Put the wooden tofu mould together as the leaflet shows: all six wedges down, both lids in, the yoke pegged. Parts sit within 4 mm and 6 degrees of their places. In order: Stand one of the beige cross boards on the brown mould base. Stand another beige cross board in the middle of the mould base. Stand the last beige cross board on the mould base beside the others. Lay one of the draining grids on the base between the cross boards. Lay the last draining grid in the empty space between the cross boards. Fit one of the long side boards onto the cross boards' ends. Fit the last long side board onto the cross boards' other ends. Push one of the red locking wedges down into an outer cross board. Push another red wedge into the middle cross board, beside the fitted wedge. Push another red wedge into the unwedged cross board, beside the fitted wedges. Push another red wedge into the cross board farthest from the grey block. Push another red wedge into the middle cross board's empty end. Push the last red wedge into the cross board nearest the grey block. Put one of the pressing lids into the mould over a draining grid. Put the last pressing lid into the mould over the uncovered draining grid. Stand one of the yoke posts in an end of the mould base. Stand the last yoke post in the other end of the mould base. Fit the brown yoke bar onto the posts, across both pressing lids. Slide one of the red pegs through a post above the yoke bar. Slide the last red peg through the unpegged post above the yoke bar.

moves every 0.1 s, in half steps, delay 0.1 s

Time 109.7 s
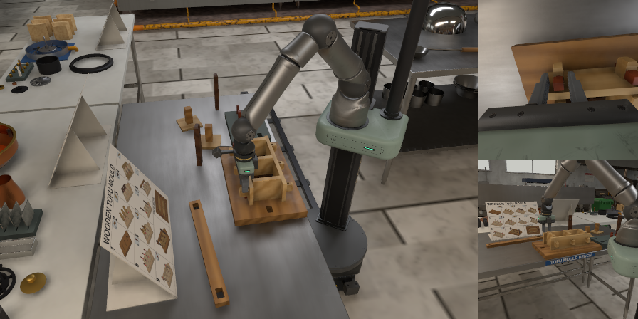C538 R501724493500600500484500599030e556603527

R502456501
R501448508
R501454521500500500506
R505462552
R508472582
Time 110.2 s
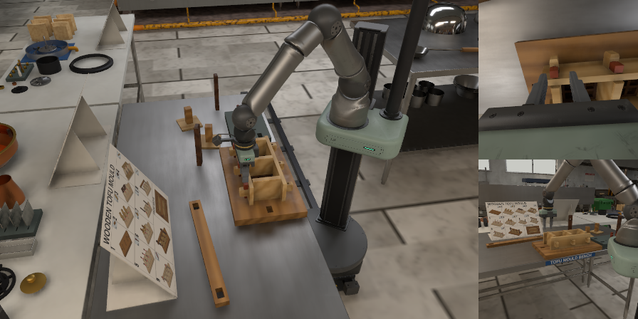C538 R501713497500600500484500599036e560597531

R509482603
R512490613
R512496615
R512498615
R512500615
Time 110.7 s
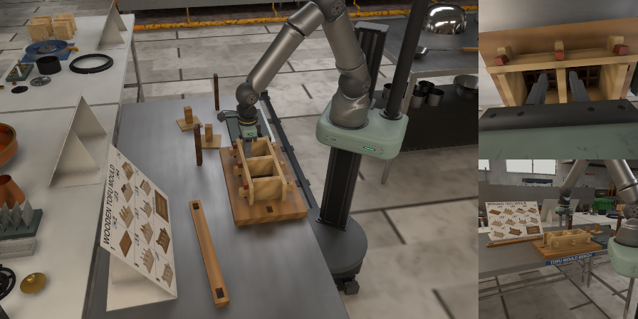C538 R504710526500600500484500599036e564587546

R512502615
R512504615
R511506617
R513508618
R512508615
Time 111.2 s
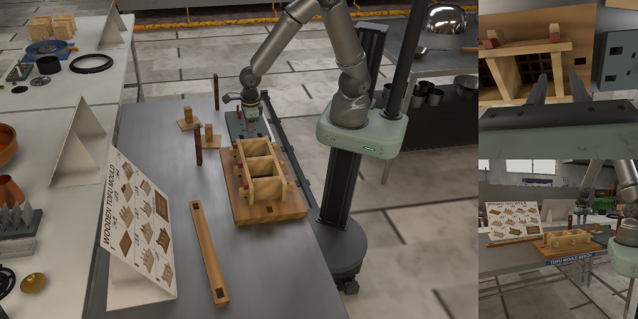C538 R507711558500600500484500599036e565583560

R512508615
R512508615
R512510615500502500500
R511514614
R511518614
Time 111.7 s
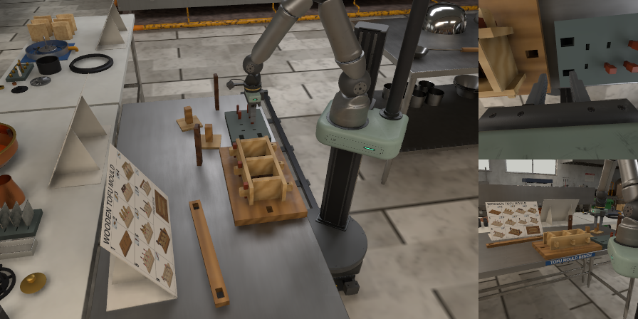C538 R510713590500600499484501599036e563582573

R512520610
R510524599
R509530580
R505530552
R502524527
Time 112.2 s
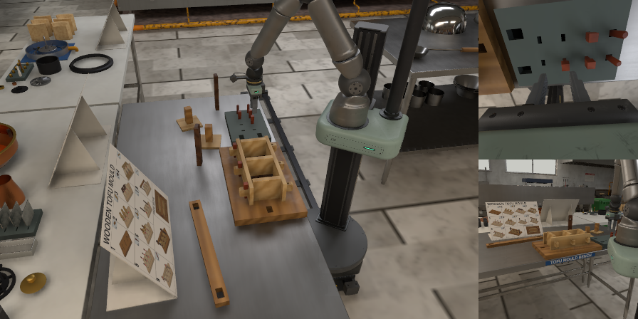C538 R513720616500600499485501599036e556586587

R501514508
R500504503
hold
hold
R500524500
R500546500
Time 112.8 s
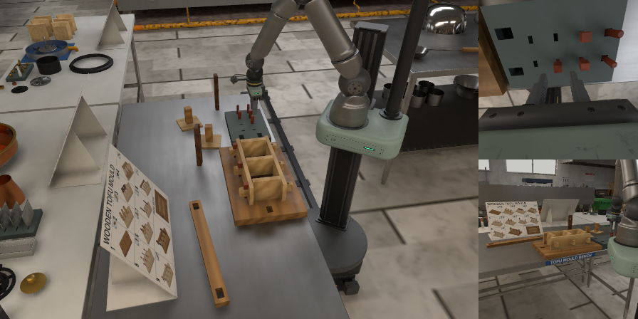C538 R513723618500600500485500599036e554588590

R500548500
R500536500
R500520500
R500506500
hold
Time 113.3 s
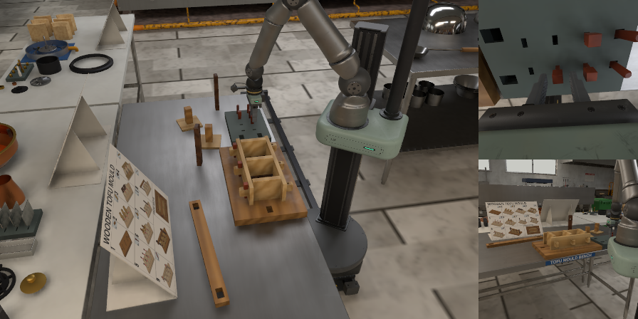C538 R513733618500600500485500599036e547594593

R500500500500500500464
R500500500
hold
hold
hold
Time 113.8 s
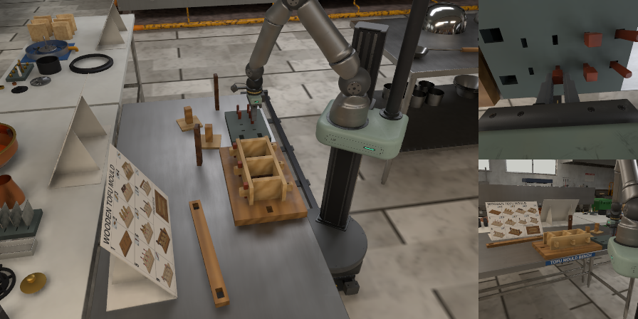C538 R513733618500600500485500599015e547594593

hold
R500478500
R501452498
R503426492
R503410482
R509410456
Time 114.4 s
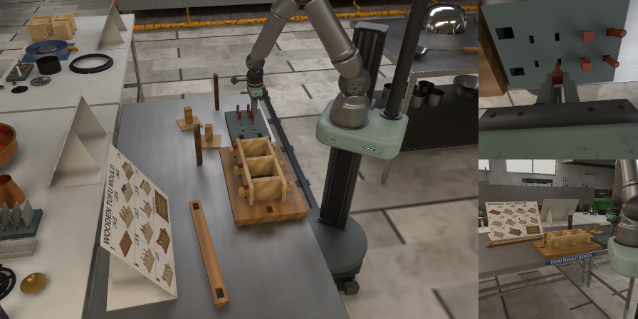C538 R513720617499600500485500599015e554588589

R516422429
R519440409
R521454400
R522468393
R524476390
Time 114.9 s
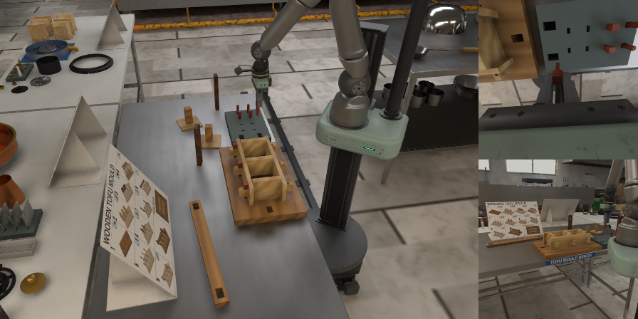C538 R518703595499600500485500599015e575577578

R525480388
R525484388
R525490388
R522492389
R524494387
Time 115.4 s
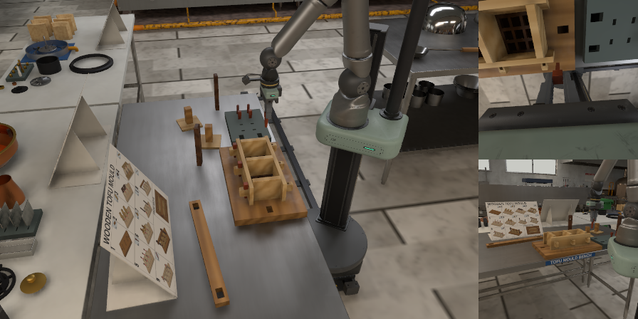C538 R526698561500600500485500599015e588574572

R525496388500498500500
R525498388
R524500387
R524500387
R524502387
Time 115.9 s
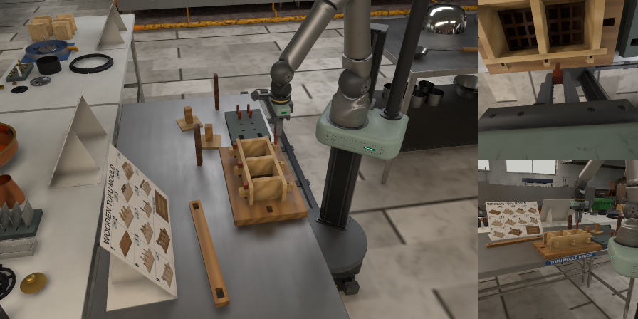C538 R532697533499600501484499599015e588574566

R525506388
R524512390
R520518402
R517526419
R511538450
